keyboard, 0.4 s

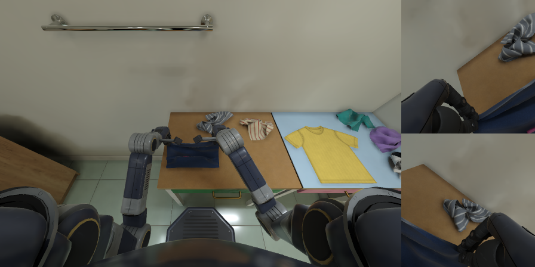R 71 556 351, -3 100 7, 0 -7 100, 0, tips 15 39 126, 24 49 125, 7 51 126, -10 43 56, -22 42 51. L -159 563 347, 4 100 7, 1 7 -100, 0, tips 16 -37 126, 23 -47 125, 8 -49 126, -10 -43 56, -22 -42 51. Base. Head 0 54. Camera 1447, 0 81 58, 100 0 0

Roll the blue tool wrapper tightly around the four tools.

R> r7 s20 i1 L> d1 r3 s17 i2
